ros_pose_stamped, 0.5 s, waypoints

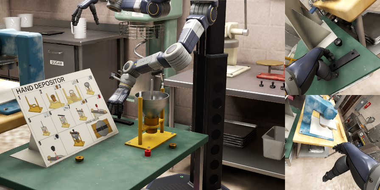R 483 -239 1197, 0 0 -100, 100 0 0, 96, tips 15 -12 123, 21 106 124, 4 106 125, -13 107 122, -28 104 102. L 484 113 798, 0 0 -100, -89 -46 0, 44, tips 15 -17 124, 24 -76 125, 6 -76 125, -10 -40 66, -21 -39 60. Base. Camera 1233 1873 1419, -44 -86 -26, -89 45 0
right_pose: {position: {x: 0.4830, y: -0.2395, z: 1.1971}, orientation: {x: 0.708, y: 0.706, z: 0.001, w: 0.001}}
right_gripper: {position: 0.0960}
right_thumb: {thumb_x: 0.0150, thumb_y: -0.0120, thumb_z: 0.1231}
right_index: {index_x: 0.0211, index_y: 0.1057, index_z: 0.1242}
right_middle: {middle_x: 0.0040, middle_y: 0.1063, middle_z: 0.1253}
right_ring: {ring_x: -0.0125, ring_y: 0.1067, ring_z: 0.1216}
right_little: {little_x: -0.0281, little_y: 0.1044, little_z: 0.1022}
left_pose: {position: {x: 0.4836, y: 0.1127, z: 0.7977}, orientation: {x: -0.853, y: 0.522, z: 0.001, w: 0.002}}
left_gripper: {position: 0.0439}
left_thumb: {thumb_x: 0.0151, thumb_y: -0.0174, thumb_z: 0.1244}
left_index: {index_x: 0.0237, index_y: -0.0763, index_z: 0.1252}
left_middle: {middle_x: 0.0062, middle_y: -0.0763, middle_z: 0.1252}
left_ring: {ring_x: -0.0097, ring_y: -0.0402, ring_z: 0.0663}
left_little: {little_x: -0.0215, little_y: -0.0388, little_z: 0.0598}
base: {forward: 0.0000, left: 0.0000, turn_left: 0.000}

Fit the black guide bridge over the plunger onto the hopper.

right_pose: {position: {x: 0.4829, y: -0.2394, z: 1.1972}, orientation: {x: 0.708, y: 0.706, z: 0.001, w: 0.001}}
right_thumb: {thumb_x: 0.0149, thumb_y: -0.0120, thumb_z: 0.1231}
left_pose: {position: {x: 0.4836, y: 0.1126, z: 0.7955}, orientation: {x: -0.853, y: 0.521, z: 0.001, w: 0.002}}
left_gripper: {position: 0.0209}
left_thumb: {thumb_x: 0.0151, thumb_y: -0.0298, thumb_z: 0.1245}
left_index: {index_x: 0.0237, index_y: -0.0643, index_z: 0.1252}
left_middle: {middle_x: 0.0061, middle_y: -0.0639, middle_z: 0.1252}
left_ring: {ring_x: -0.0097, ring_y: -0.0402, ring_z: 0.0665}
left_little: {little_x: -0.0213, little_y: -0.0388, little_z: 0.0599}
base: {forward: 0.0001, left: -0.0001, turn_left: 0.000}
